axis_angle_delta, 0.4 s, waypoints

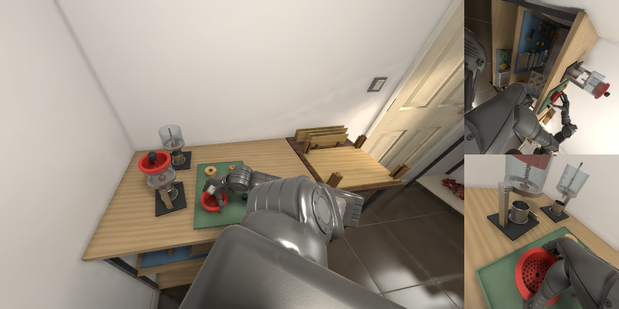R 278 -378 907, 12 23 -97, 90 -43 1, 96, tips 15 -21 118, 21 106 124, 4 103 125, -12 100 122, -28 91 109. L 256 47 951, -4 -91 41, -30 41 86, 96, tips 15 12 123, 21 -106 124, 4 -106 125, -13 -107 122, -28 -104 102. Base. Head -63 41. Camera 27 -76 1481, 35 -68 -65, -89 -46 0

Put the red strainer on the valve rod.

right position: 0.0 0.0 0.0; rotation: 0.63 -0.20 -0.75 0.9; gripper: 9.3; thumb: 0.0 1.5 0.5; index: 0.0 -0.8 0.2; middle: 0.0 -0.3 0.0; ring: 0.0 -0.2 0.0; little: 0.0 0.8 -0.3
left position: 0.0 0.0 0.0; rotation: 0.48 -0.51 -0.72 0.2
base: 0.0 0.0 0.0
